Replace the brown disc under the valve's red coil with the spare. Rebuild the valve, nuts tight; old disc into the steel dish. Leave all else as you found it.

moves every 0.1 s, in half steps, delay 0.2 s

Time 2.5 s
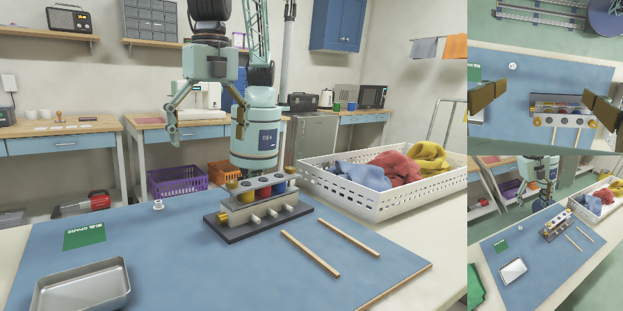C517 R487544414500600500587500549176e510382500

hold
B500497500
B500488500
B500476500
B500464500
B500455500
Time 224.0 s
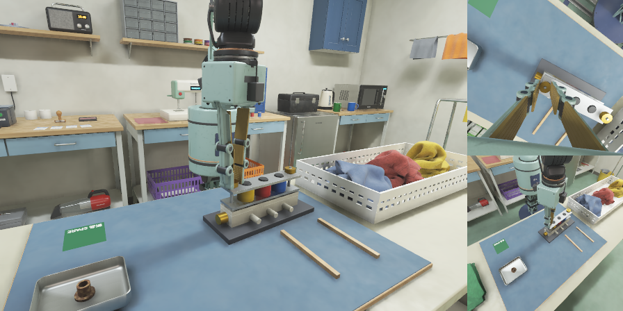C517 R503555383500600500564500577027e495384463

R500500500502578499500
R500500500500578500500
R500500500500578500500
R500500500500578500500
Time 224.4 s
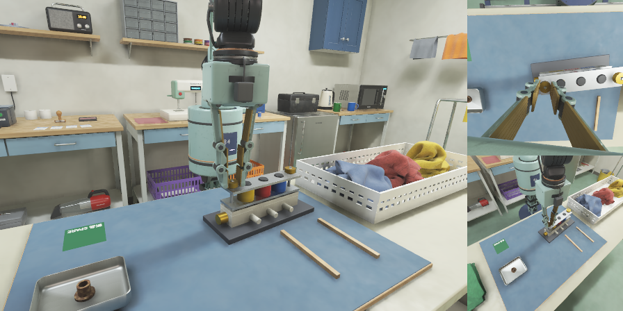C517 R503555383500600500596500527027e495384463

R500500500500578500500
R500500500500578500500
R500500500500578500500
R500500500500578500500
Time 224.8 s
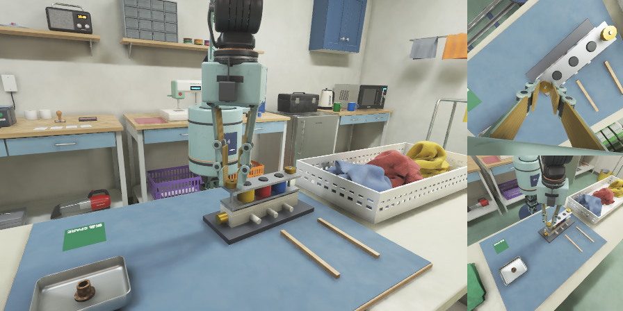C517 R503555383500600500595500467027e495384463

R500500500500578500500
R500500500502578499500
R500500500502578499500
R500500500500578500500
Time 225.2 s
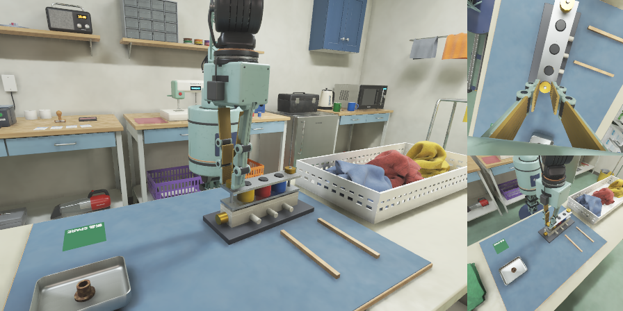C517 R503555383500600500559500420027e495384463

R500500500498578501500
R500500500500578500500
R500500500499578498500
R500500500499578498500
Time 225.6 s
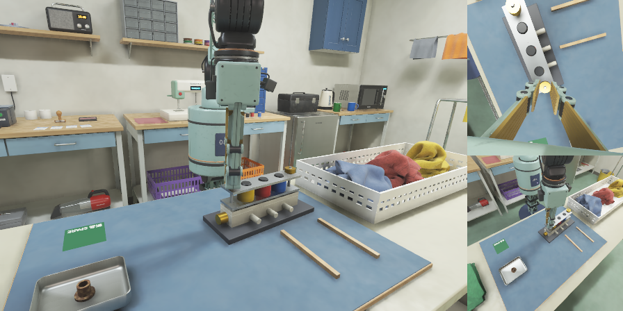C517 R503555383500600500496500400027e495384463

R500500500500578500500
R500500500501578502500
R500500500500578500500
R500500500499578498500
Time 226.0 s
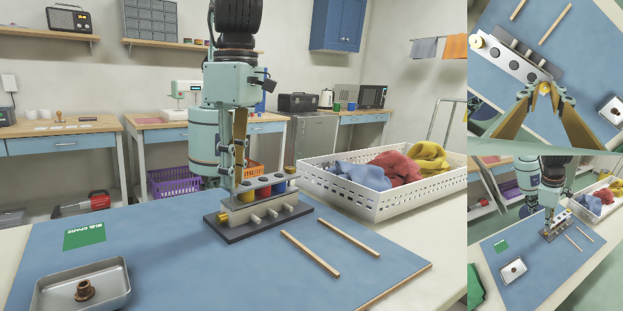C517 R503555383499600500440500420027e495384463

R500500500499578498500
R500500500500560500500
R500500500500528500500
hold
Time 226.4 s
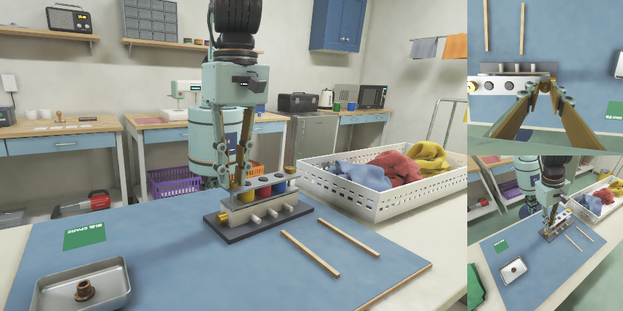C517 R503555383500600500408500460027e495384463

hold
R500500500500498500509
hold
hold
hold
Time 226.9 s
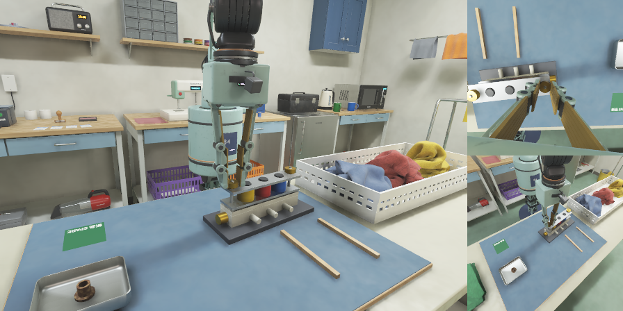C517 R503555383500600500406500466027e495384463

R500500500500496500500
R500500500500468500500
R500500500500436500500
R500500500500422500500
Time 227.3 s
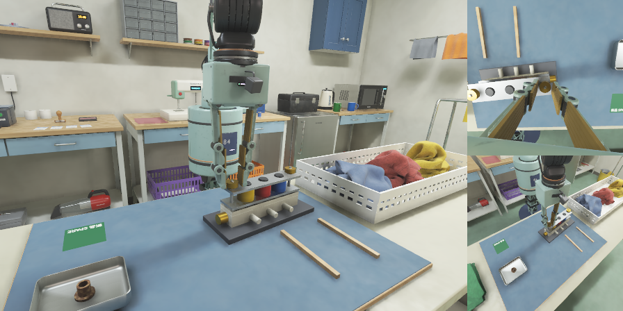C517 R503555383500600500406500465036e495384463

R500500500500422500500
R500500500501422502500
R500500500501422502500
R500500500500422500500
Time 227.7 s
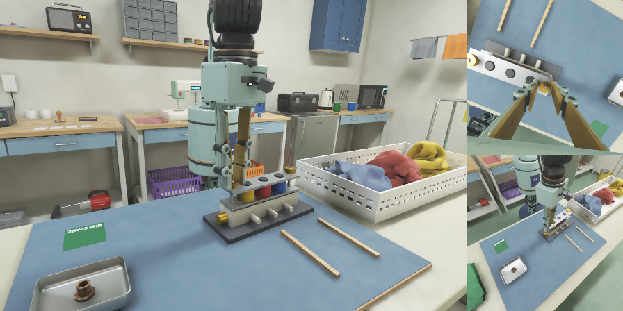C517 R503555383500600500438500422036e495384463

R500500500500422500500
R500500500500422500500
R500500500500422500500
R500500500500422500500
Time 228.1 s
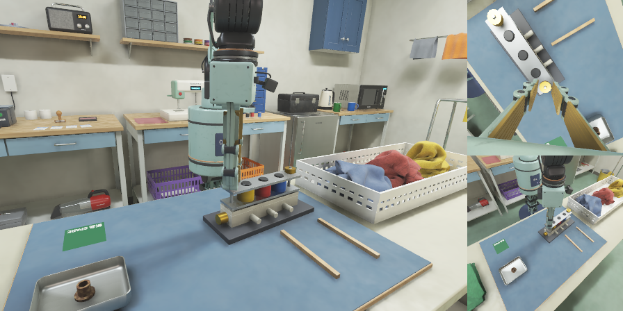C517 R503555383500600500493500400036e495384463

R500500500500422500500
R500500500500422500500
R500500500500422500500
R500500500500424500500
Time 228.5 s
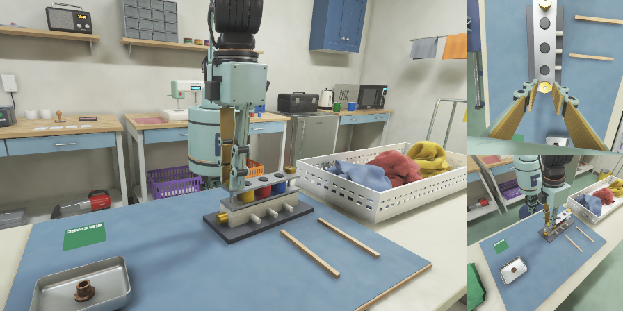C517 R503555383500600500551500414036e495384463

R500500500500422500500
R500500500500422500500
R500500500500422500500
R500500500500422500500
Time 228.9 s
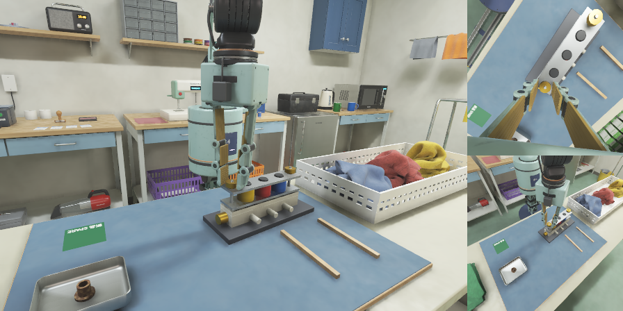C517 R503555383500600500594500466036e495384463

R500500500500422500500
R500500500500422500500
R500500500500422500500
R500500500500422500500
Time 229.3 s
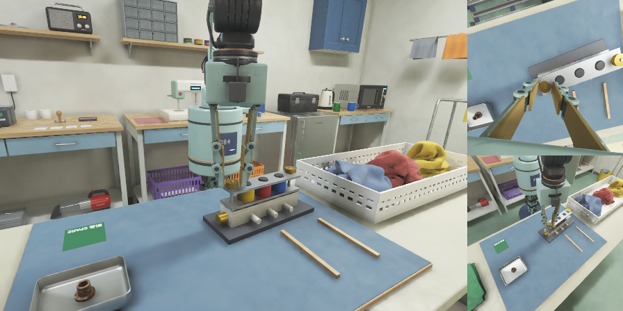C517 R503555383500600500597500525036e495384463

R500500500500422500500
R500500500500422500500
R500500500498422501500
R500500500498422501500
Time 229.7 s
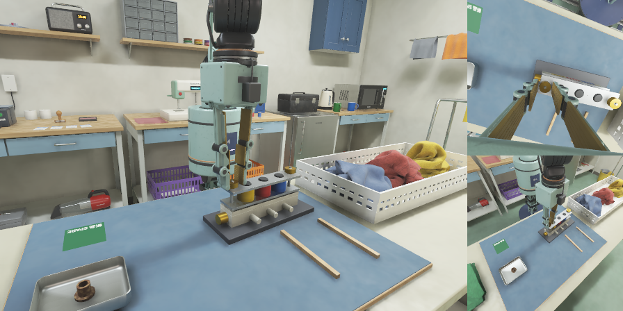C517 R503555383500600500565499576036e495384463

R501500502500422500500
R500500500500424500500
R500500500500424500500
R500500500500422500500
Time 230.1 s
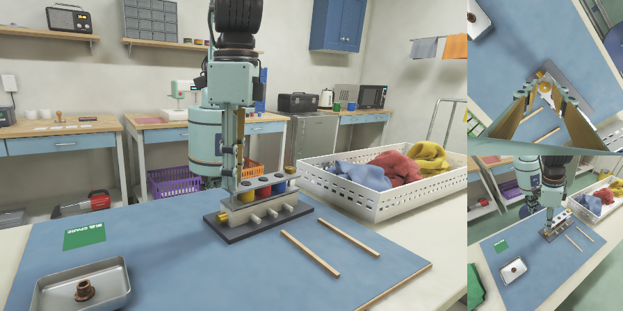C517 R503555383500600500511500599036e495384463

R500500500500422500500
R500500500500422500500
R500500500500422500500
R500500500500422500500
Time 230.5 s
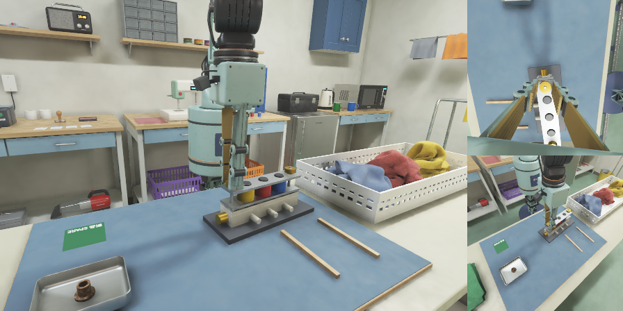C517 R503555383500600500459500591036e495384463

R500500500500424500500
R500500500500444500500
R500500500500476500500
hold
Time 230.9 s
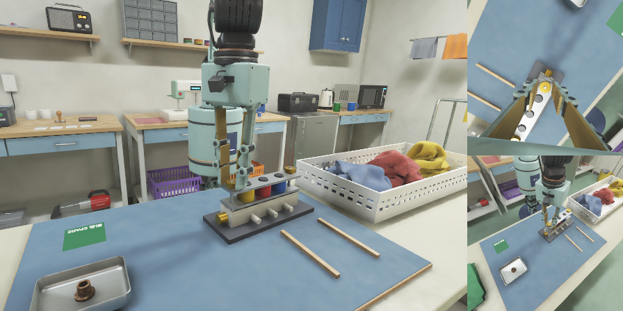C517 R503555383500600500415500552036e495384463

R500500500500500500480
hold
hold
hold
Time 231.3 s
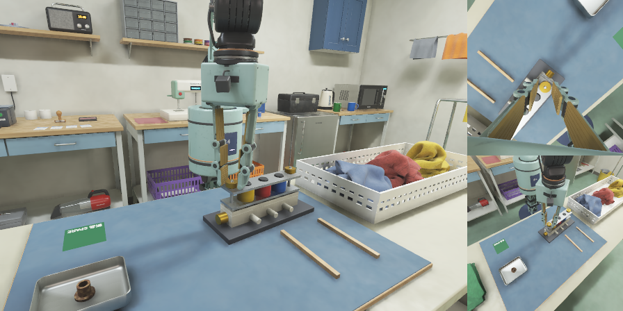C517 R503555383500600500409500542035e495384463

hold
R500500500500522500500
R500500500500554500500
R500500500500574500500
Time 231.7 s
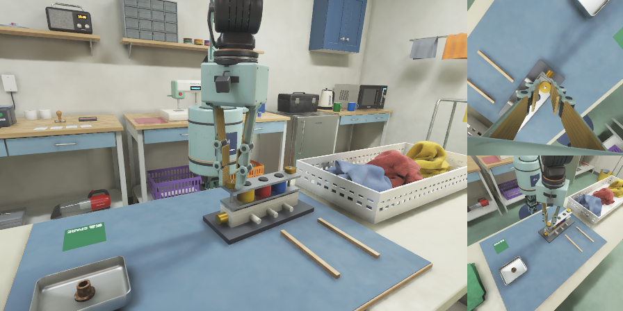C517 R503555383500600500409500542027e495384463

R500500500500580500500
R500500500500580500500
R500500500500578500500
R500500500500578500500
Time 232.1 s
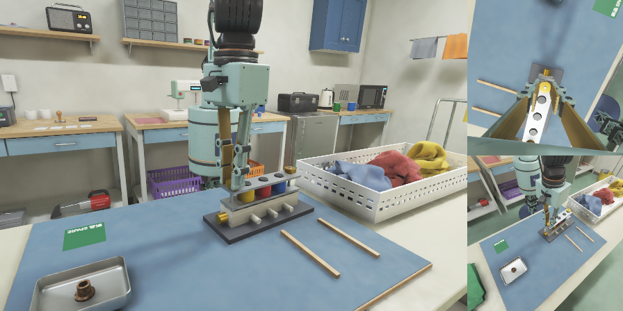C517 R503555383500600500441500581027e495384463

R500500500500580500500
R500500500500578500500
R500500500500578500500
R500500500500580500500
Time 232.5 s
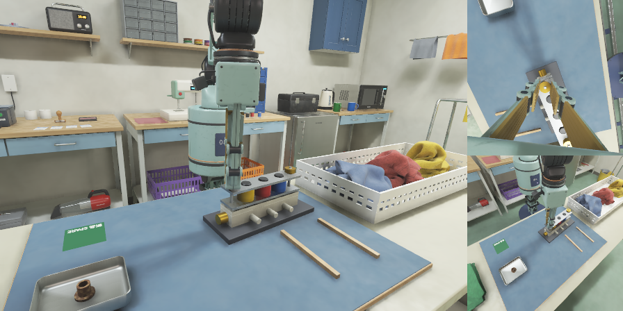C517 R503555383500600500498500600027e495384463

R500500500500580500500
R500500500500578500500
R500500500500578500500
R500500500500580500500
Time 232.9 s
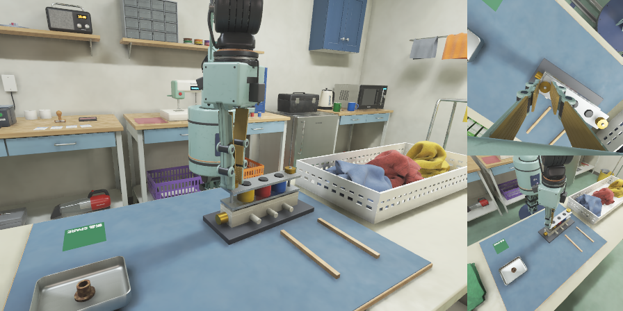C517 R503555383500600500556500583027e495384463

R500500500500580500500
R500500500500580500500
R500500500500580500500
R500500500500578500500
